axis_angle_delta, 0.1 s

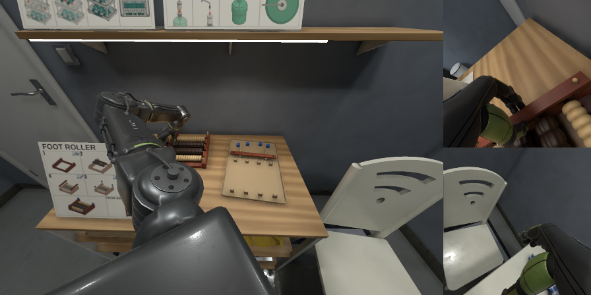R 454 -187 382, 0 0 -100, 100 0 0, 96, tips 15 -12 123, 21 106 124, 4 106 125, -13 107 122, -28 104 102. L 98 761 66, 1 2 -100, 87 -49 0, 17, tips 16 -29 124, 23 -61 126, 7 -62 125, -10 -43 56, -22 -42 51. Base. Head 62 42. Camera 59 76 601, 35 65 -67, 88 -47 0

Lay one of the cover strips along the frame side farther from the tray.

right position: 0.0 0.0 0.0
left position: 0.0 0.0 -0.2; gripper: 0.2; thumb: 0.2 -1.4 -0.4; index: -0.1 0.9 -0.3; middle: -0.1 0.6 -0.3; ring: 0.0 0.1 0.0; little: 0.0 0.0 0.0
base: 0.0 0.0 0.0
